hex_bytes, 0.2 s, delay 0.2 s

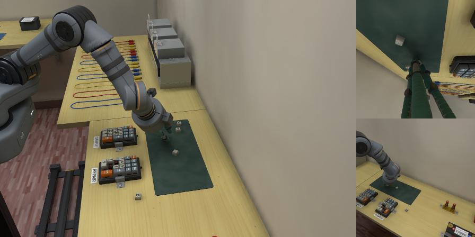R -51 654 910, 25 82 52, -72 52 -47, 22. Base. Camera 687, 0 54 84, 100 1 0

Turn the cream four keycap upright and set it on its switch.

83A7A481BA5979B63BD97800800800
